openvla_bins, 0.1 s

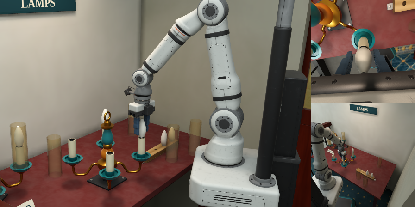R -58 108 1577, -3 95 31, 64 -21 74, 45. Camera 809, 4 -95 -30

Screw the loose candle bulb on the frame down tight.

128 128 128 128 131 129 67
